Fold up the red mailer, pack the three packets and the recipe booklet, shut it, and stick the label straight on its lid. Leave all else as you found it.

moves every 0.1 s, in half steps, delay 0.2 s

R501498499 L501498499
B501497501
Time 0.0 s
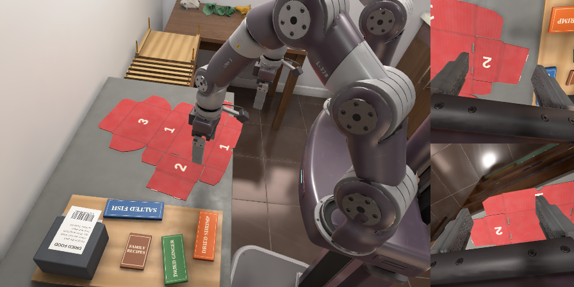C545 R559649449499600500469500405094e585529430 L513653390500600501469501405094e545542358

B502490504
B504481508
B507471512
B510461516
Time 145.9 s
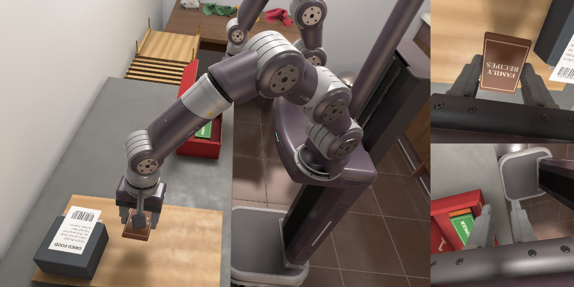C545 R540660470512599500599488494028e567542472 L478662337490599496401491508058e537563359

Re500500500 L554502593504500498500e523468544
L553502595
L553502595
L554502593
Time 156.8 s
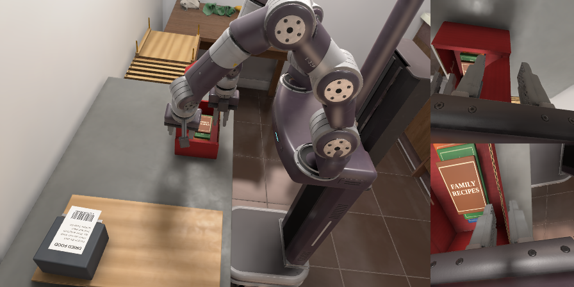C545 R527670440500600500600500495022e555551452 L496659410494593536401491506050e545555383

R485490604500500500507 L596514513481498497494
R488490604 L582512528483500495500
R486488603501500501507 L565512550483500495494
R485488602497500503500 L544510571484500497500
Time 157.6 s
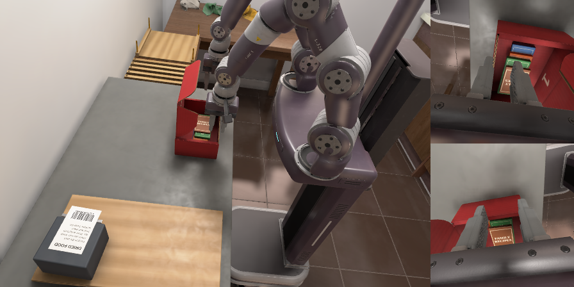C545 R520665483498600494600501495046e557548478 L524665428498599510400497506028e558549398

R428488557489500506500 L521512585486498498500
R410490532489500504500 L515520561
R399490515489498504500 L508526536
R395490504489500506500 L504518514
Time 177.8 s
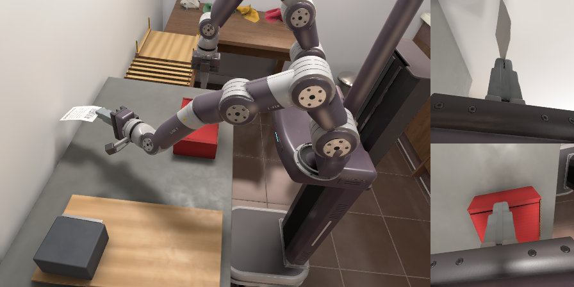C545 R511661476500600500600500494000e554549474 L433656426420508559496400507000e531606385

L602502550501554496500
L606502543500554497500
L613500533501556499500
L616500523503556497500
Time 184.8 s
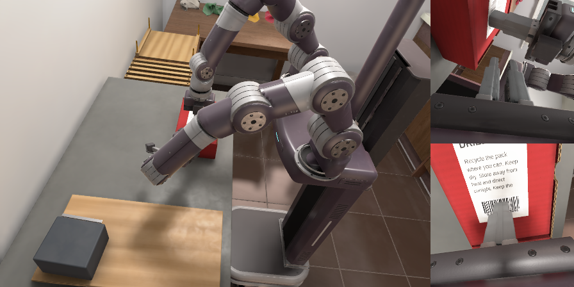C545 R508674434500600499600500494000e545559450 L510660413543525586505403526014e533597369

hold
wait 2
R503486503 L501490487500500500527
R503466505500500500519 L498480472500500500540
R509446524501500501500 L499474465500500500538
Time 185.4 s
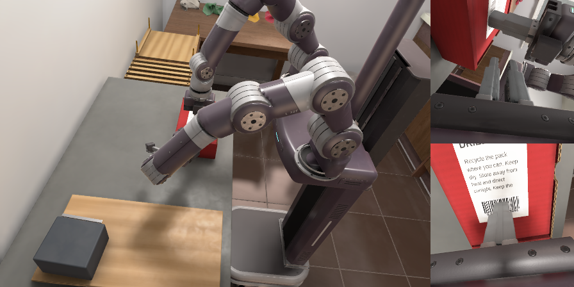C545 R508674434500600499600500494000e545559450 L510660413543525586505403526014e533597369

R518442543501500501531 L502474464500500500540
R525456562 L503480473
R527472578501500499519 L502484483
R529482585 L499492492
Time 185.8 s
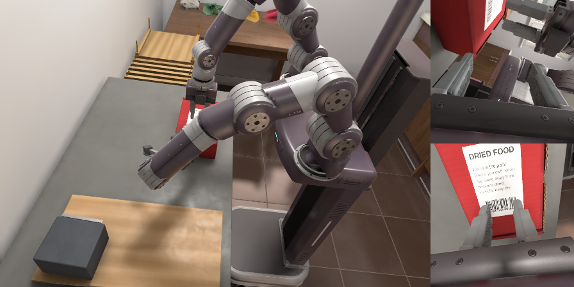C545 R509664438499600500600501494038e551553455 L509655406543525587505403526094e535595366

R531486586501500499518
R532486584
R530486580500500500519
R525488568
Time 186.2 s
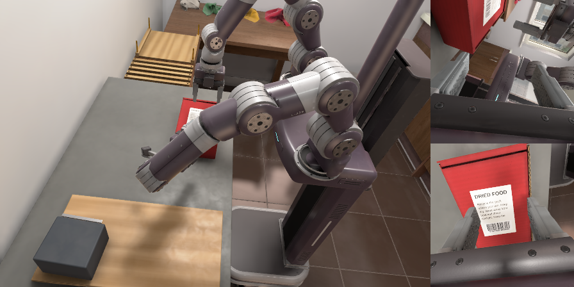C545 R515660456500600500600500494075e558547464 L509654403543525587505403526094e535594364

R520490550
R512494526
hold
R501500501
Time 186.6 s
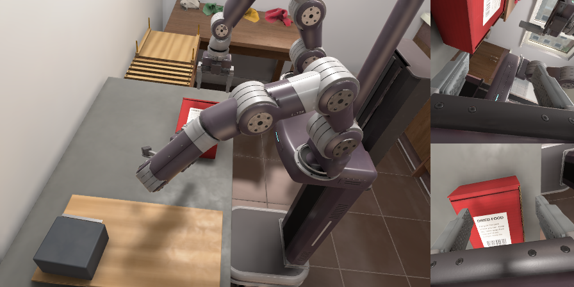C545 R520657470499600499600501494094e563544471 L509653403543525587505403526094e535594364

hold
hold
hold
R501498501
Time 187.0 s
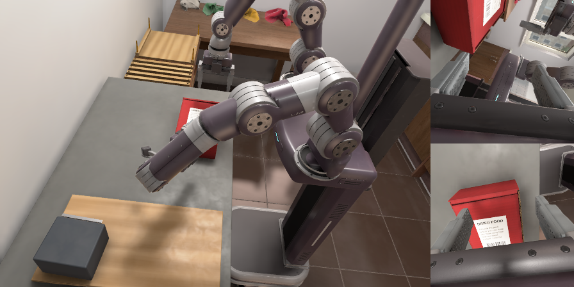C545 R520657471500600500600500494094e563544472 L509654403543525587505403526094e535594364

L503498500
hold
hold
hold
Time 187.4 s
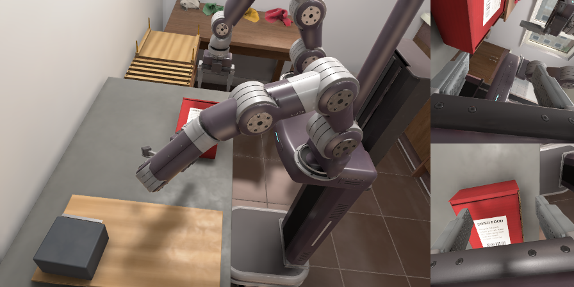C545 R520657471500600500600500494094e563544472 L509654403543525587505403526094e535594364

hold
hold
hold
hold
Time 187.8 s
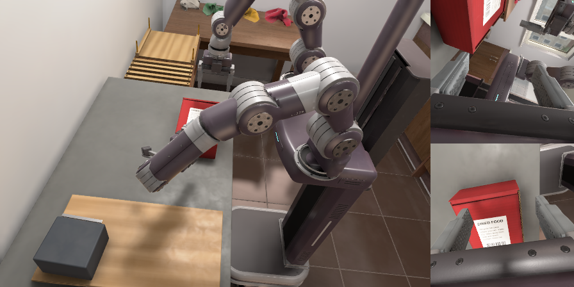C545 R520657471500600500600500494094e563544472 L509653403543525587505403526094e535594364

done
